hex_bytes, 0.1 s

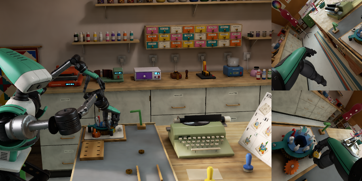R -147 618 1778, 0 100 0, 68 0 73, 17, tips 11 31 123, 25 62 124, 7 66 125, -10 41 57, -21 40 52. L -274 501 2129, 0 100 -1, -100 0 -8, 96, tips 15 12 123, 21 -106 124, 4 -106 125, -13 -107 122, -28 -104 102. Base. Camera 701, 0 23 97, 100 2 0

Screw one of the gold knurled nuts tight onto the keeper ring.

8008008008077F88DFFAF80E8027FE8008008008008008008008008007FB80D7F7800800800800800800000800800800800800800800800800800800800800800800800800800
